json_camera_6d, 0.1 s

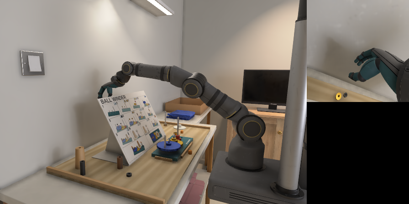R -248 -7 1007, -27 96 11, -78 -28 56, 33, tips 13 17 104, 20 62 105, 5 62 105. Base. Camera 391, 1 -99 -15
{"arm": {"position": [-0.248, -0.007, 1.007], "rotation": [-0.570, -0.069, -0.819, -0.777, -0.280, 0.564], "gripper": 0.033, "thumb": [0.013, 0.017, 0.104], "index": [0.020, 0.062, 0.105], "middle": [0.005, 0.062, 0.105]}, "base": [0.000, 0.000, 0.000]}

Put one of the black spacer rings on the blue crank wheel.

{"arm": {"position": [-0.251, 0.003, 1.013], "rotation": [-0.575, -0.071, -0.815, -0.770, -0.292, 0.568], "gripper": 0.033, "thumb": [0.013, 0.017, 0.104], "index": [0.020, 0.062, 0.105], "middle": [0.005, 0.062, 0.105]}, "base": [0.000, 0.000, 0.000]}
